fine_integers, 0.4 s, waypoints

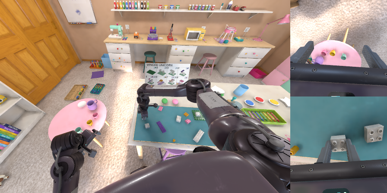R 506 -173 35, 0 0 -100, -97 23 0, 30. L 395 186 157, 27 -3 -96, -56 81 -18, 110. Base. Head -22 48. Camera 128 -30 731, 62 -25 -75, -38 -93 0
50583,-17319,3464,19427,-24646,-26,3048,39515,18612,15720,-8797,27458,-1664,11000,0,0,0,-3864,8377

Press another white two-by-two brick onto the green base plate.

49165,-21304,6963,19342,-24766,39,19,39511,18628,15724,-8675,27497,-1650,11000,30,-29,3,-3880,8390
